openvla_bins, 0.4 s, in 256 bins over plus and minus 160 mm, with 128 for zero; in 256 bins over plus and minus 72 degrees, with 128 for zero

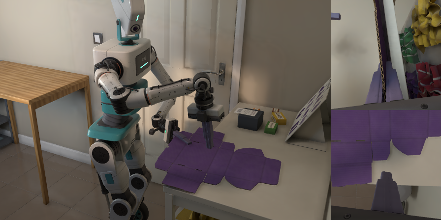R 172 134 1389, 16 90 41, 85 9 -52, 0. L 113 165 1760, 60 40 -69, -11 90 43, 3. Base. Camera 1694, 0 -92 -39

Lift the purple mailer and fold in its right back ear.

128 128 128 128 128 128 0 139 94 109 140 115 158 0 128 128 128
